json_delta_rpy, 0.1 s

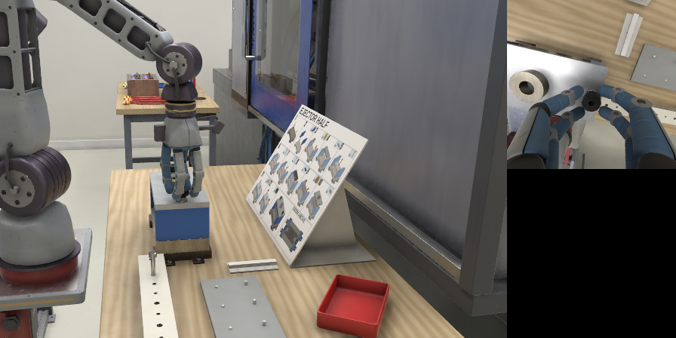R 610 -109 1003, 0 0 -100, 25 -97 0, 21, tips 18 -19 147, 18 19 147, -18 19 146, -18 -18 146. Base. Camera 504 -1166 1353, 23 93 -28, 97 -23 2

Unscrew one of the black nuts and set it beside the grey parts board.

{"arm": {"rotation": {"roll": 0.0, "pitch": 0.0, "yaw": -12.9}}}
